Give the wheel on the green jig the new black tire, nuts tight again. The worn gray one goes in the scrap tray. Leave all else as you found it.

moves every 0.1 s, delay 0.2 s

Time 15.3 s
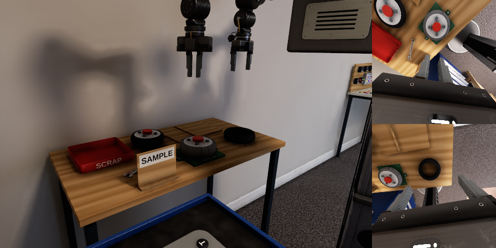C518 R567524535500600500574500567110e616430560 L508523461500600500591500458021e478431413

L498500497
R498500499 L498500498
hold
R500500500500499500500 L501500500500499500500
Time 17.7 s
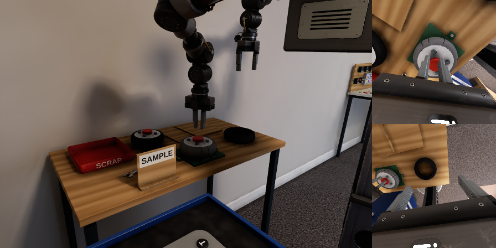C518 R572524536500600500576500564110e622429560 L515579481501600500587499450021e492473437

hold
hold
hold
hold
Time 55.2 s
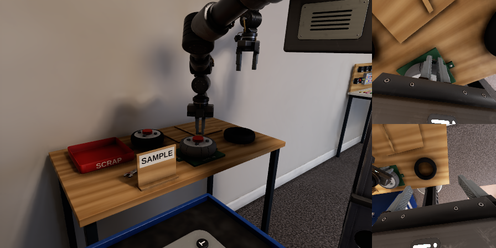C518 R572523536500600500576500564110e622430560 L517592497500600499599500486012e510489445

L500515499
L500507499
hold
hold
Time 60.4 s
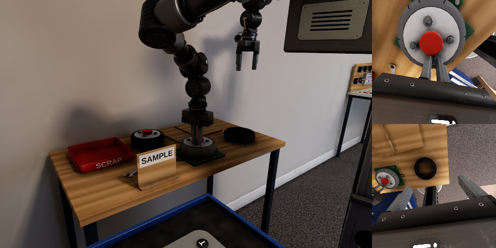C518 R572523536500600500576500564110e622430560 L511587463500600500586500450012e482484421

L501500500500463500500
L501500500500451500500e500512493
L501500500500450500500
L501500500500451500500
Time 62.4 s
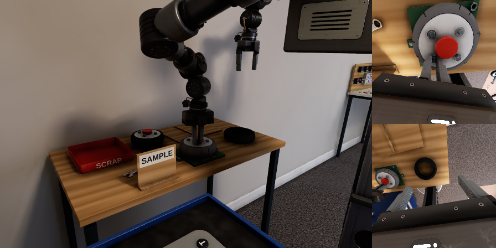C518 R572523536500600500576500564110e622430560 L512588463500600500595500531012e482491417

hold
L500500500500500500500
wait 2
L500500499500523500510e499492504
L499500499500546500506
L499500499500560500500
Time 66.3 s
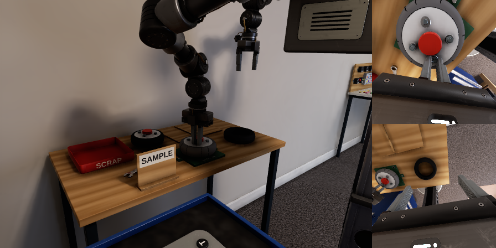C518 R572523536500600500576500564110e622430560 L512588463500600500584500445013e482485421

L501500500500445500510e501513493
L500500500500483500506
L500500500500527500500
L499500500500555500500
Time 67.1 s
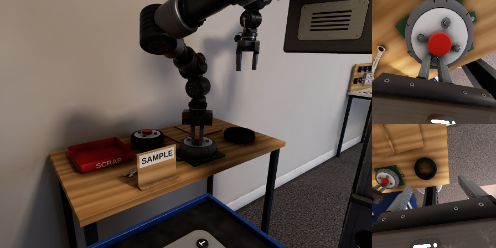C518 R572523536500600500576500564110e622430560 L512588463500600500599500489019e482488419

L500500500500473500500
L501500499500445500500
L501500499500439500500e500516490
L501500500500438500500
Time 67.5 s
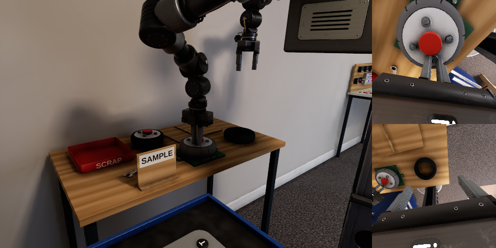C518 R572523536500600500576500564110e622430560 L512588463500600500584500446013e482485421

L501500500500442500500
L501500500500461500500
L501500500500482500500
hold
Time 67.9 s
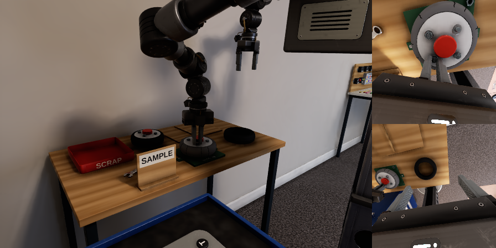C518 R572523536500600500576500564110e622430560 L512587463500600500598500522013e482491417

hold
hold
L500500500500523500506e498491504
L499500499500546500500
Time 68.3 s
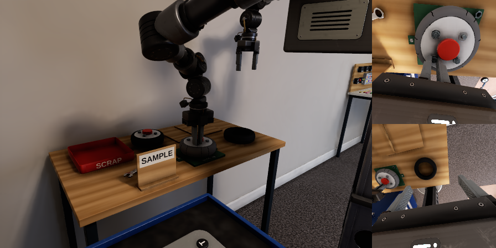C518 R572523536500600500576500564110e622430560 L512587463500600500589500545013e482493417

L499500499500560500500
L499500500500561500500e499483509
L499500501500562499500
L498500501500555500491
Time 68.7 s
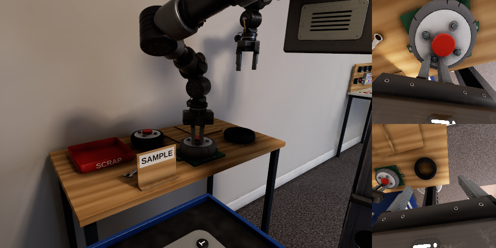C518 R572523536500600500576500564110e622430560 L512588462500600500600500510019e482489419

L499500499500516500500
L501500499500473500500e499506495
L501500499500445500500
L501500500500439500500
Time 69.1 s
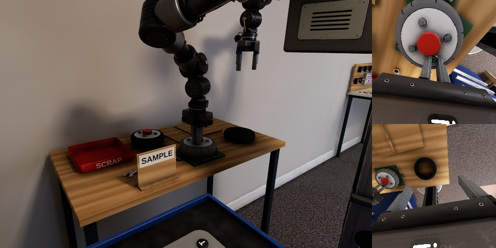C518 R572523536500600500576500564110e622430560 L511588463500600500580500440013e482484421

L501500500500438500500
L501500500500445500510e501513493
L501500500500484500506
L500500500500527500500
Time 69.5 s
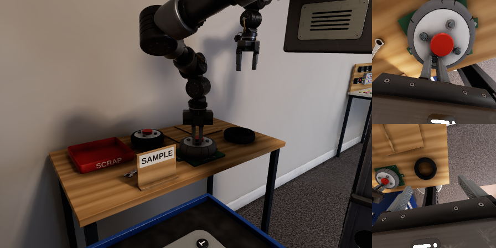C518 R572523536500600500576500564110e622430560 L512588463500600500600500501013e482490418

L499499500500554500500
L498499500500561500500e499483509
L499500500500562500500
L499500500500555500491
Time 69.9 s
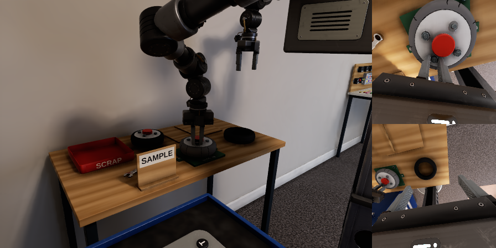C518 R572523536500600500576500564110e622430560 L512588462500600500600500510019e482489418

L500500500500516500500e500495503
L501500500500474500500
L501500500500445500500
L501500500500439500500e500515490
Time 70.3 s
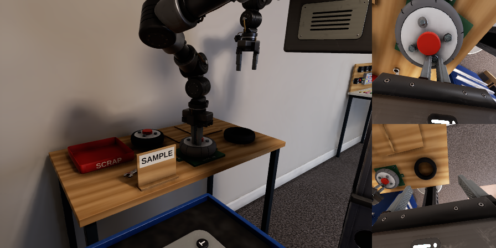C518 R572523536500600500576500564110e622430560 L511588463500600500579500439013e482484421

L501500500500437500500
L501500500500445500510
L501500500500484500506
L500500500500527500500e498491504
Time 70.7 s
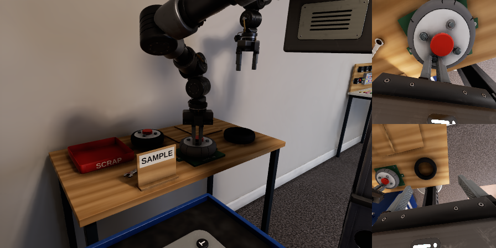C518 R572523536500600500576500564110e622429560 L512588463500600500599500513013e482490418

L499500500500555500500
L499500500501561500500
L499500500500562500500e499483508
L498499500500555500491
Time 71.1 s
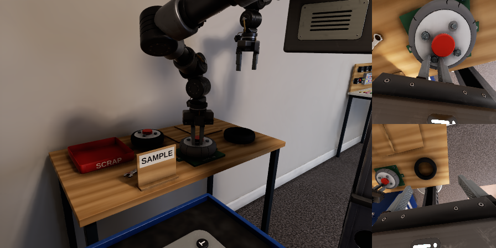C518 R572523536500600500576500564110e622430560 L512588462500600500600500509019e482489419

L500499500500517500500
L501499500500473500500
L501499499500446500500e499513491
L501499499500438500500
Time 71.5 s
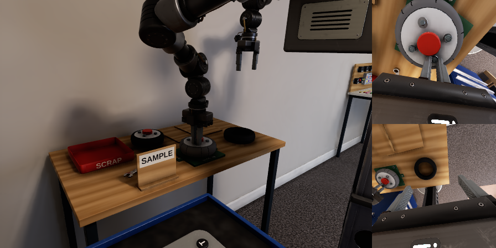C518 R572523536500600500576500564110e622430560 L511588463500600500580500441013e482484421

L501500500500438500500
L501500500500446500510e501513492
L500500500500484500506
L500500500500527500500
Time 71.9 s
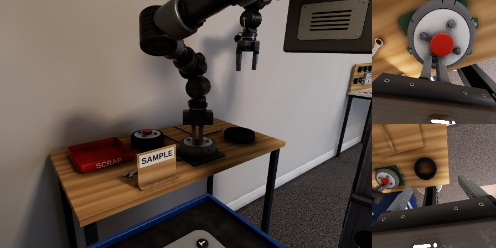C518 R572523536500600500576500564110e622430560 L512588462500600500600500502013e482490418

L499500500500555500500
L499499500500562500500e499482510
L499499500500562500500
L499499500500554500491
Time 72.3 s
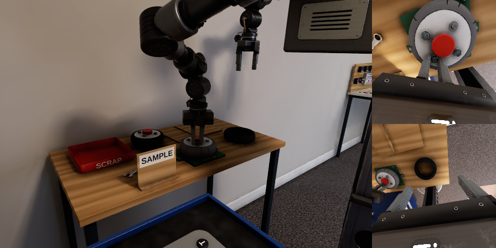C518 R572523536500600500576500564110e622430560 L512588463500600500600500510019e482489418

L500500500500516500500
L500500500500473500500e499506496
L501500500500445500500
L501500500500439500500
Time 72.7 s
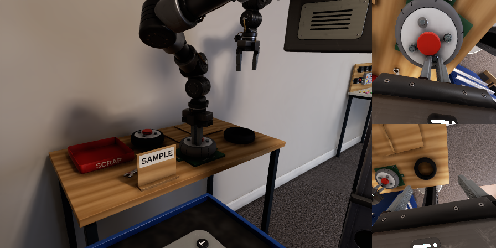C518 R572523536500600500576500564110e622430560 L511588463500600500580500440013e482484421

L501500500500439500500e501516490
L501500500500443500500
L501500500500462500500
L501500500500482500500
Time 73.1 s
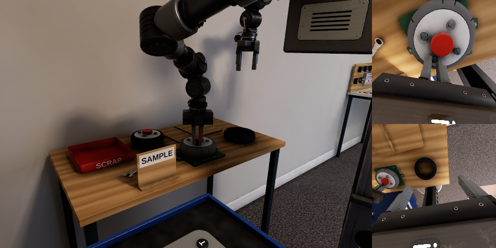C518 R572523536500600500576500564110e622430560 L512587463500600499600500503013e482490418

hold
hold
hold
L500500500501524500506e498491504
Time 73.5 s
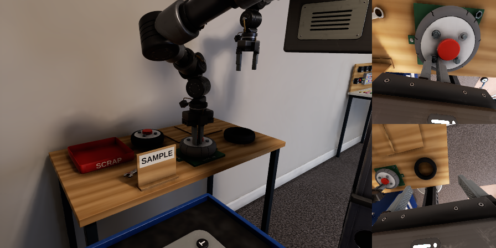C518 R572523536500600500576500564110e622430560 L512587463500600500589500546013e483493417

L499500500501546500500
L499500500500561500500
L499500500500562500500
L499500500500561500500e500483510
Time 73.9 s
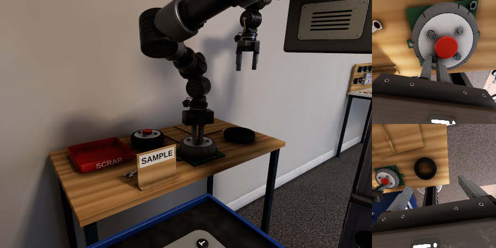C518 R572523536500600500576500564110e622430560 L512588463500600500598500520015e482490418

L498500500500554500491
L499500500500516500500
L501500499500473500500
L501500499500445500500e499514491
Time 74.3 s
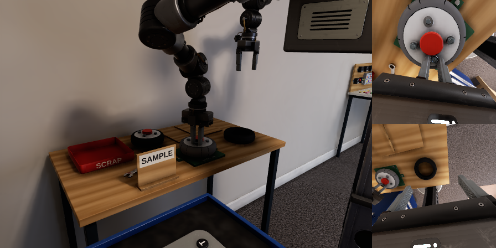C518 R572523536500600500576500564110e622429560 L511588463500600500582500443014e482484421

L501500499500438500500
L501500500500438500500
L501500500500445500510
L500500500500484500506
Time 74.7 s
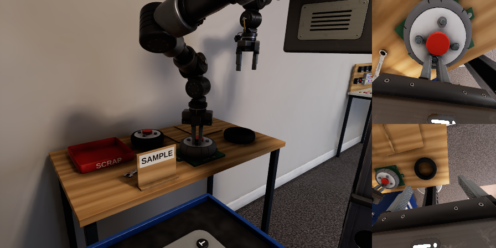C518 R572524536500600500576500564110e622430560 L512588463500600500600500491013e482488419

L500500500500526500500e499491505
L499500500500555500500
L499500500500561500500
L499500500500562500500e500483510
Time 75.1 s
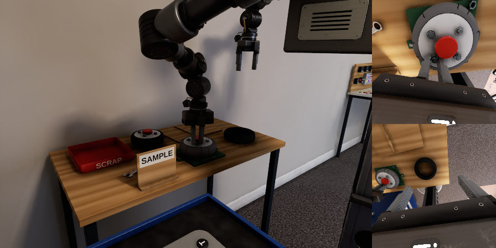C518 R572523536500600500576500564110e622430560 L512588462500600500598500519019e482491417

L499499500500554500491
L500499500500517500500
L501499500500474500500
L501499499500445500500e499514491
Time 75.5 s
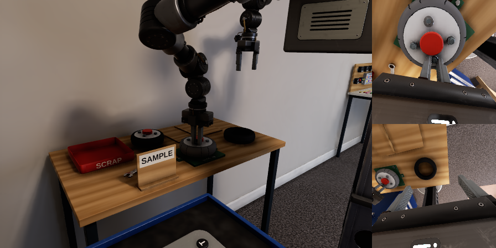C518 R572523536500600500576500564110e622429560 L511588463500600500583500444013e482484421

L501499499500439500500
L501500500500437500500
L501500500500445500510
L500500500500484500506e501502499
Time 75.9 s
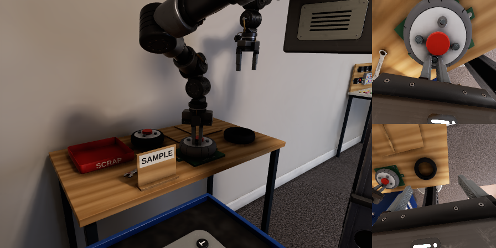C518 R572524536500600500576500564110e622430560 L512588462500600500600500491013e482488419

L500500500500527500500
L499499500500555500500
L499500500500561500500
L499500500500562500500e499482510
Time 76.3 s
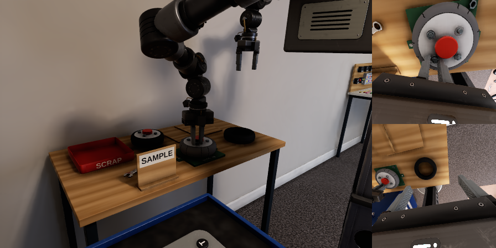C518 R572523536500600500576500564110e622429560 L512588463500600500598500519019e482490418

L499500500500554500491
L500499499500516500500
L500499500500473500500
L501499500500445500500e499514490
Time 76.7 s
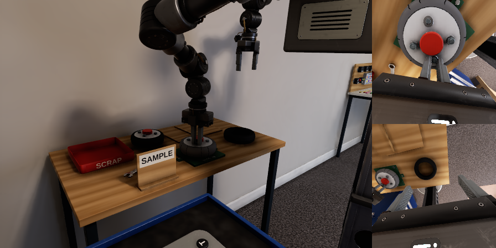C518 R572523536500600500576500564110e622430560 L511588463500600500583500444013e482484421

L501499500500439500500
L501499500500438500500
L501499500500445500510e501512493
L501499500500484500506
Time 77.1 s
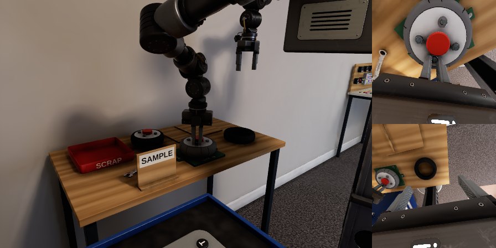C518 R572523536500600500576500564110e622430560 L512588463500600500600500492013e482489419

L500499500500527500500
L499500500500555500500
L499500500501561500500e499485509
L499500500501562500500
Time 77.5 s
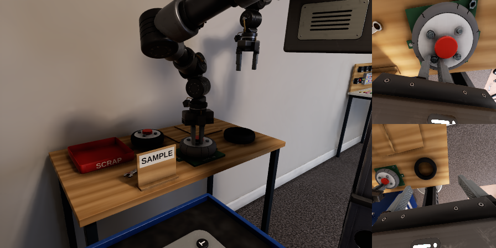C518 R572523536500600500576500564110e622430560 L512587463500600500598500519019e482491418

L499500500500554500491
L500500499500516500500e500495503
L500500499500473500500
L501500499500445500500
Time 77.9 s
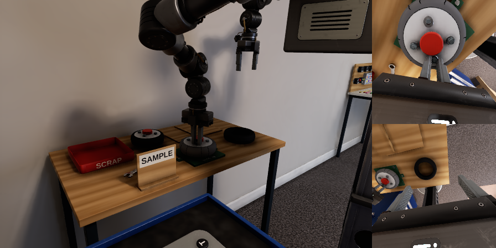C518 R572523536500600500576500564110e622430560 L512588463500600500587500450014e482485421

L501500499500439500500e501515492
L501500499500439500500
L501500500500442500500
L501500500500461500500
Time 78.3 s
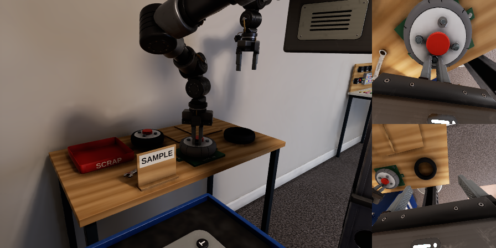C518 R572523536500600500576500564110e622430560 L512588463500600500600500492013e482489419

hold
hold
hold
L500500500500523500506
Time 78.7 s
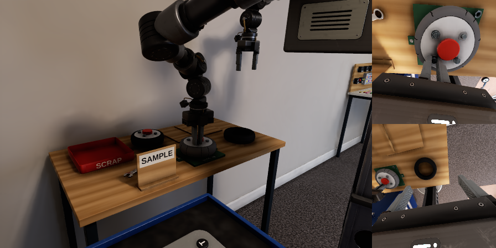C518 R572523536500600500576500564110e622430560 L512588463500600500589500545013e482493416

L499500500500545500500e498487507
L499500500500560500500
L499500500500562500500
L499499500500562500500e500483510
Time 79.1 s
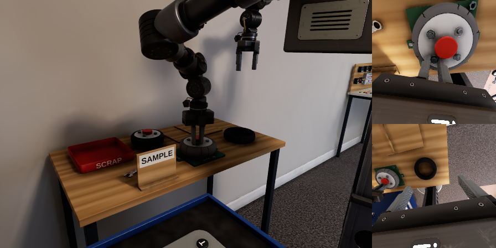C518 R572523536500600500576500564110e622430560 L512588463500600500598500520019e482491417

L499499500500554500491
L500499500500516500500
L501500499500473500500
L501500499500446500500e500514492
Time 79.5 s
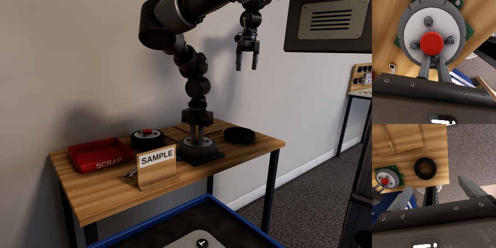C518 R572523536500600500576500564110e622429560 L511587463500600500583500444019e482484421

L501501499500439500500
L501501500500438500500
L501501500500445499506e502514493
L500501500500484499500
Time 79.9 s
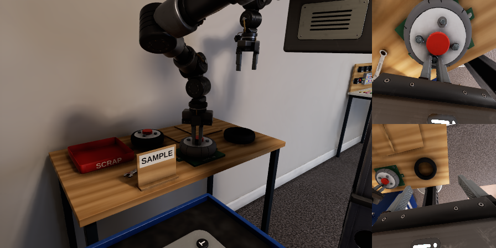C518 R572524536500600500576500564110e622430560 L512587463500600500598500481013e482489419

L500501499500527500500
L499500500500555500500
L499499500500561500500e499483511
L499499501500561500500
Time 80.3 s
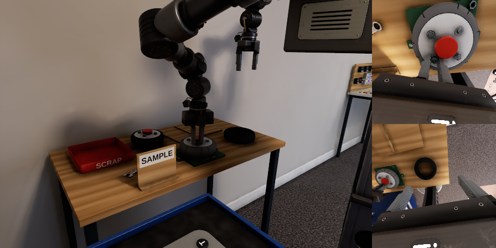C518 R572523536500600500576500564110e622430560 L512588463500600500596500528019e482491417

L499499500500555500491
L500500500500517500500
L500500500500473500500e500506496
L501500499500445500500
